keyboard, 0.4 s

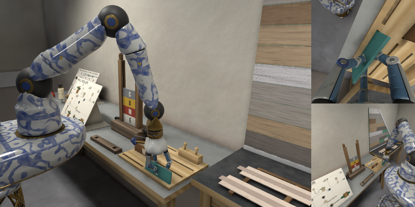R 14 493 791, 6 100 6, 74 -8 67, 20, tips 0 -3 144, 20 15 147, -20 15 146. Base. Camera 497, 0 27 96, 100 -2 0

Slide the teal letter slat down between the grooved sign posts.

> r14 x15 index -2 -3 -1 middle 1 -3 0
